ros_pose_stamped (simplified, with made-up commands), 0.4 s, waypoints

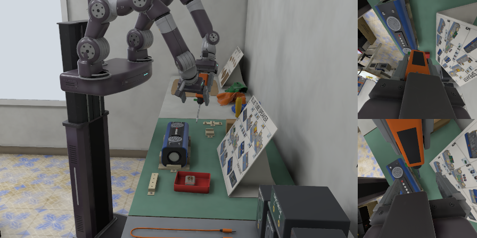R 415 6 257, 0 55 -84, 100 0 1, 94. L 418 86 292, 1 -42 -91, 100 0 1, 46. Base. Camera 939 -1402 697, -37 87 -33, 92 40 1
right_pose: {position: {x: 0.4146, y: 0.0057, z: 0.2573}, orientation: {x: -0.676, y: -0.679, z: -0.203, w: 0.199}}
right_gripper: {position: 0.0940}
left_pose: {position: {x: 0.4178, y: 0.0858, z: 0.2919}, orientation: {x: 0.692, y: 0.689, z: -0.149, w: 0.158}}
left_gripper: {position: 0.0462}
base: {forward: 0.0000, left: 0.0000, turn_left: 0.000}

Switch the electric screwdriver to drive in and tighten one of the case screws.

right_pose: {position: {x: 0.4247, y: 0.0051, z: 0.2530}, orientation: {x: -0.677, y: -0.679, z: -0.200, w: 0.202}}
left_pose: {position: {x: 0.4286, y: 0.0852, z: 0.2890}, orientation: {x: 0.691, y: 0.690, z: -0.153, w: 0.154}}
left_gripper: {position: 0.0362}
base: {forward: -0.0019, left: 0.0001, turn_left: 0.000}
